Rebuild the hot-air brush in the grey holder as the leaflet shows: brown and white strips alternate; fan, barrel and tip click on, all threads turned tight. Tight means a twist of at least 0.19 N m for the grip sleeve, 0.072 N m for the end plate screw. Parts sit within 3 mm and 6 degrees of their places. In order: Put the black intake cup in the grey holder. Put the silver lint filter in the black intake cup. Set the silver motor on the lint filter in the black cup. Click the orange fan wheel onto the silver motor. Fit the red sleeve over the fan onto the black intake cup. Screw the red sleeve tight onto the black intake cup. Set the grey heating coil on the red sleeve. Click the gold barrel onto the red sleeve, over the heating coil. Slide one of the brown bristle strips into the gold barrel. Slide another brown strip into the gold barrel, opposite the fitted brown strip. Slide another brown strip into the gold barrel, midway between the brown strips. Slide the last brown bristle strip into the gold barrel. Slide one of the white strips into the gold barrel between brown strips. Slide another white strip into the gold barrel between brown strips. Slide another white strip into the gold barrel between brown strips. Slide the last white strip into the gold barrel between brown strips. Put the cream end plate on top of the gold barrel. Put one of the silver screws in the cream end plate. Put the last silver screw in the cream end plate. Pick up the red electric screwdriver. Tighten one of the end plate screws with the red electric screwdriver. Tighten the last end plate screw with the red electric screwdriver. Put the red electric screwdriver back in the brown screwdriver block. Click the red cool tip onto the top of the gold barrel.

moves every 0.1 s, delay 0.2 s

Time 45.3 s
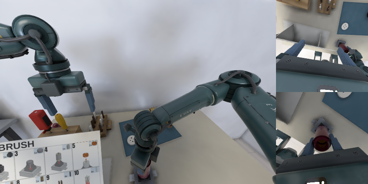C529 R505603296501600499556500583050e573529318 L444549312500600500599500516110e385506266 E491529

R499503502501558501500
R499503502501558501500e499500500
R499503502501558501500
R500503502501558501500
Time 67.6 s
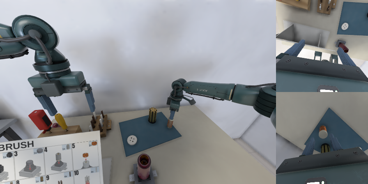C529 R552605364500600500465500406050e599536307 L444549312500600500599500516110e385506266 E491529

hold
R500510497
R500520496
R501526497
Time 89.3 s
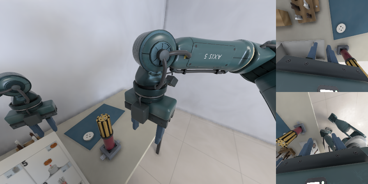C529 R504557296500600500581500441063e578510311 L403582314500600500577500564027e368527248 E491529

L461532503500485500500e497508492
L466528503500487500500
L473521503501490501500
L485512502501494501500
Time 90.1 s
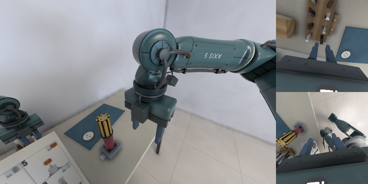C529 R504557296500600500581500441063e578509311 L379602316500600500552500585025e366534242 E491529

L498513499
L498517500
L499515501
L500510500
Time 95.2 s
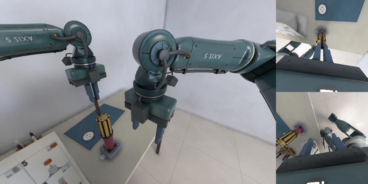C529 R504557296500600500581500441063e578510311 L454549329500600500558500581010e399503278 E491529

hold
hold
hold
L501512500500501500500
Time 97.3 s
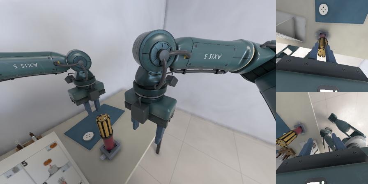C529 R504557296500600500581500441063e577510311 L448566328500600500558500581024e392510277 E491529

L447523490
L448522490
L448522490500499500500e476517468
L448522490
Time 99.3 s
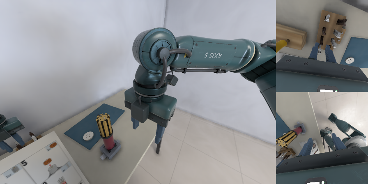C529 R504557296500600500581500441063e577509311 L362601310500600500553500585024e365535235 E491529

L500517500
L500511500
hold
hold
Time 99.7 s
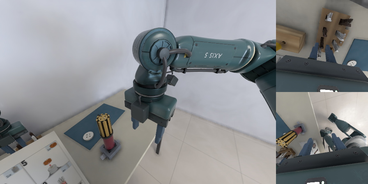C529 R504557296500600500581500441063e577509311 L362608309500600500552500585024e365536236 E491529

L500500500501500500476
hold
hold
hold
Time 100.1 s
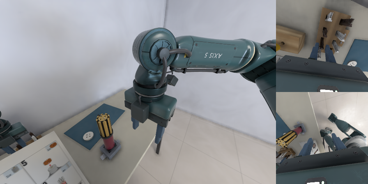C529 R504557296500600500581500441063e577509311 L362609309500600500552500585018e365536236 E491529

hold
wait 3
L500492500
L500482500
L500475500
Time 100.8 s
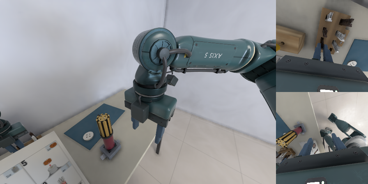C529 R504557296500600500581500441063e577509311 L362609309500600501552500585010e364537236 E491529

L500471500499498500500
L500462500499484500500
L504453501500468500500
L516454503500460500500
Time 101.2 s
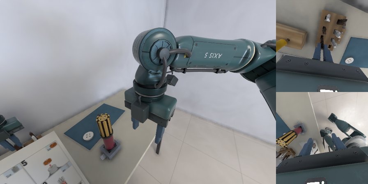C529 R504557296500600500581500441063e577509311 L363601309500600501552500586010e364535235 E491529

L530462505500459500500e503484509
L540471508500459500500e504484513
L546476509500460499500e505485516
L548479510500461499500e507485521
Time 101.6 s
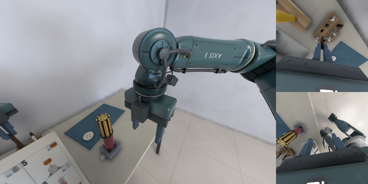C529 R504557296500600500581500441063e577509311 L369581311500600500502500600010e365531236 E491529

L549479510500461499500e509482522
L549479510500461499500
L548479510500461499500
L548479510500461500500
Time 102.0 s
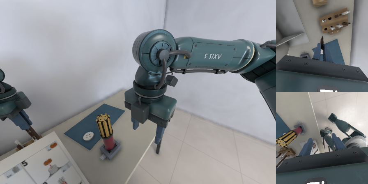C529 R504557296500600500581500441063e577510311 L389572315500600500448500585010e368524244 E491529

L549479509500461500500
L549478509500461500500e521474524
L548479510500461499500e524473524
L548479510500461499500e527474524
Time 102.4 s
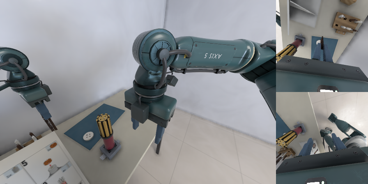C529 R504557296500600500581500441063e577509311 L409562320499600500410500544010e374516254 E491529

L548479510501461500500e529475523
L548479510501461500500e532475521
L548479509500461500500e535475519
L549485502500460500500e534477514
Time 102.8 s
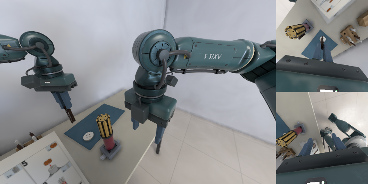C529 R504557296500600500581500441063e577510311 L427555324500600500400500496010e385505264 E491529

L549491495500460500500e531478509
L543498492500465499500
L534503494500472499500
L519504497500484500500
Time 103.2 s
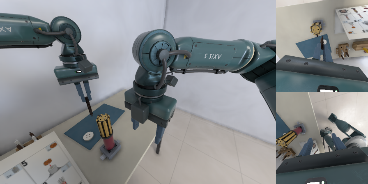C529 R504557296500600500581500441063e577510311 L450547326499600500422499437010e399495271 E491529

L507501499500494500500
L500500500
hold
hold
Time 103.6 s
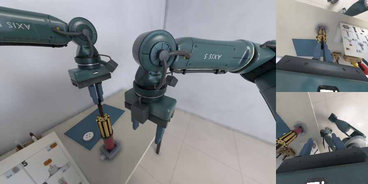C529 R504557296500600500581500441063e577510311 L460548324500600500441500419010e405491273 E491529

hold
L509501494
L518503489500499500500
L515504491
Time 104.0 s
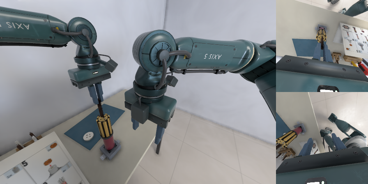C529 R504557296500600500581500441063e577510311 L460548324500600500442500419010e405492273 E491529

L506506497
L500507500
L499507500
L500504500
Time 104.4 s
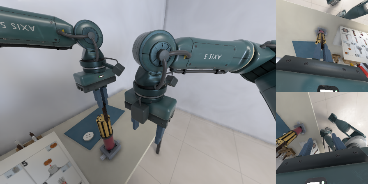C529 R504557296500600500581500441063e577510311 L465550321500600500442500418010e407491273 E491529

hold
hold
hold
L500512500
L500525500
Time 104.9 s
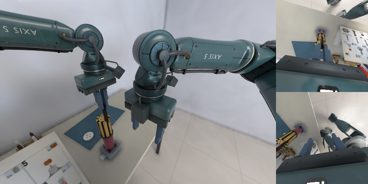C529 R504557296500600500581500441063e577510311 L465551321500600500442500418010e407491274 E491529

L500531500
L500530500
L500528499
L500525499500500499510
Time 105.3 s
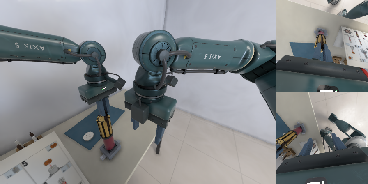C529 R504557296500600500581500441063e577510311 L465559322500600500442500418010e407494276 E491529

L500515500500500500508
L500506500500500500500
hold
hold
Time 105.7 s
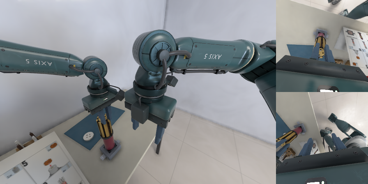C529 R504557296500600500581500441063e578510311 L465569322500600500442500418018e406497278 E491529

hold
L500495500
L497489500500502500506
L486483500500511500500e490497490
L471484499500522500500e478502485
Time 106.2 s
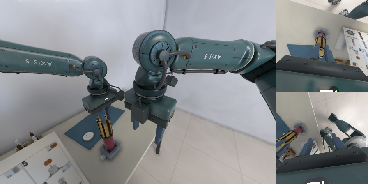C529 R504557296500600500581500441063e577510311 L465569321500600500442500418018e406497278 E491529

L458492499500530500500
L449502498500535500500
L446507498500536500500
L445508498500537500500
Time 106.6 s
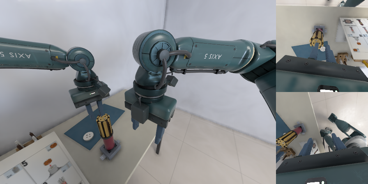C529 R504557296500600500581500441063e577510311 L454563321500600500422500437024e397498273 E491529

L445508497500537501500
L446508497500537501500e472520473
L446508498500537501500e476519474
L446507498500537500500e479519474
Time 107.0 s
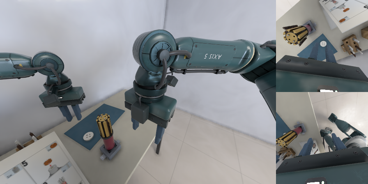C529 R504557296500600500581500441063e578510311 L431567319500600500401500485024e382509263 E491529

L445508498500537500500
L445507498500537501500
L445507498500537501500
L446508498500537501500
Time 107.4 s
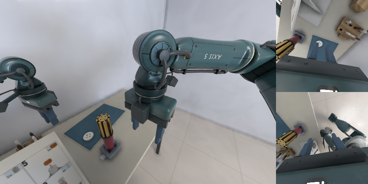C529 R504557296500600500581500441063e578510311 L408570318501600500407501538024e372517251 E491529

L446508498500537500500
L446508498500537500500
L445508498500537501500e496507489
L446509499500537501500
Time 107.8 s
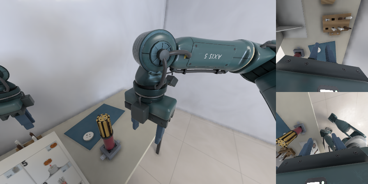C529 R504557296500600500581500441063e578510311 L385573316501600500439500580024e368525244 E491529

L450516499500540501500
L457527499500542500500
L471540499501541500500
L485548500501538500500
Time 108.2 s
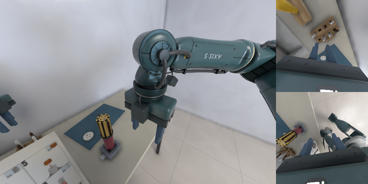C529 R504557296500600500581500441063e577510311 L362578315500600500490500599024e366528240 E491529

L495546500500531501500
L499537500500523501500
L501521500501513500500
hold
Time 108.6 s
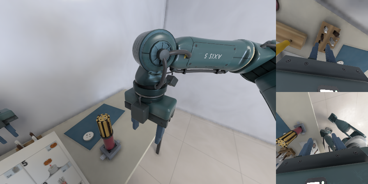C529 R504557296500600500581500441063e578510311 L354594314501600500538500593024e366534241 E491529

L501500500500501500500
hold
L500501501
L500507500e501497502
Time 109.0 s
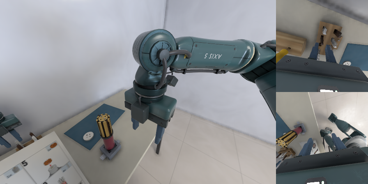C529 R504557296500600500581500441063e577510311 L354601314500600500552500585024e365535241 E491529

L500514500
L500517500
L500516500
L500510500
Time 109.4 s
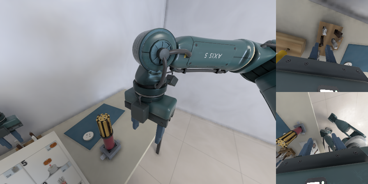C529 R504557296500600500581500441063e577509311 L354603314500600500552500585024e366534242 E491529

hold
hold
L500500500500500500476
hold
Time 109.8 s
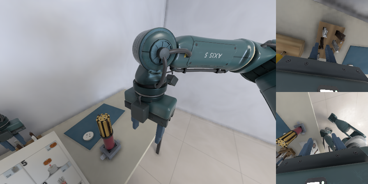C529 R504557296500600500581500441063e577509311 L354608315500600500552500585024e366535243 E491529

L500501500
hold
hold
hold
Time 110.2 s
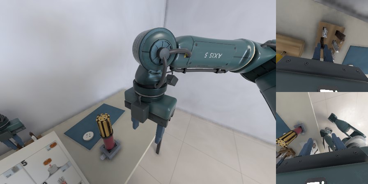C529 R504557296500600500581500441063e577509311 L354608315500600500552500585010e366535243 E491529

L500492499
L500483499
L500475500
L502471500500498500500
L513465500500492500500
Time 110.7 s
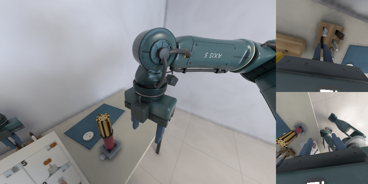C529 R504557296500600500581500441063e578509311 L354605314500600500552500585010e366535242 E491529

L525460500500485500500
L533457500500481500500
L535459501500481500500
L539463501499481500500e503486505
